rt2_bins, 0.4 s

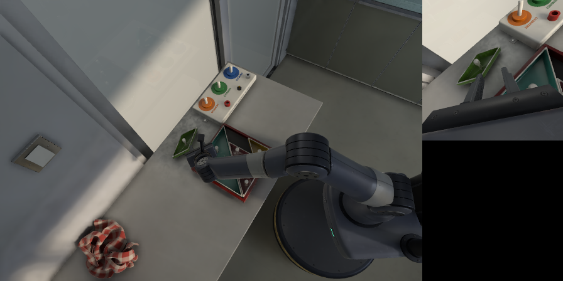R 658 -278 90, 25 -71 -66, -93 -35 2, 39. Base. Camera 515 139 1006, 8 -43 -90, -99 5 -11

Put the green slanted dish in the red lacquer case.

0 167 110 127 128 128 124 165 128 128 128
